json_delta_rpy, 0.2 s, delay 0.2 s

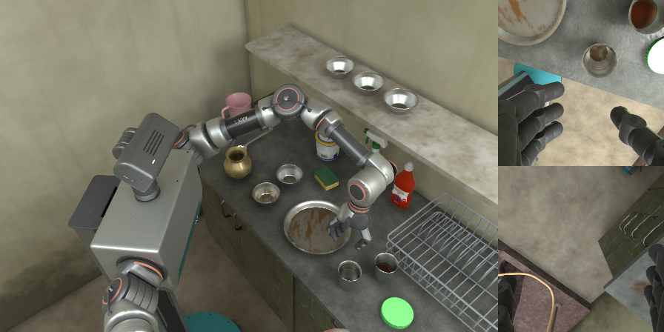R 540 -397 368, 0 0 -100, 0 100 0, 126, tips 0 -75 145, 23 74 147, 0 74 147, -23 74 147. L 591 76 274, -12 -2 -99, 84 -54 -9, 47, tips 0 39 145, 23 -25 147, 0 -25 147, -23 -25 147. Base. Camera 491 -673 1337, -16 69 -71, 99 15 -8

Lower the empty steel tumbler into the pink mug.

{"left": {"position": {"x": 0.5, "y": -3.3, "z": -9.6}, "rotation": {"roll": 0.7, "pitch": 0.7, "yaw": 8.0}, "grip": 0.20, "thumb": {"thumb_x": 0.0, "thumb_y": -7.6, "thumb_z": -3.9}, "index": {"index_x": 0.0, "index_y": 7.4, "index_z": -2.0}, "middle": {"middle_x": 0.0, "middle_y": 7.4, "middle_z": -2.0}, "ring": {"ring_x": 0.0, "ring_y": 7.4, "ring_z": -2.0}}}
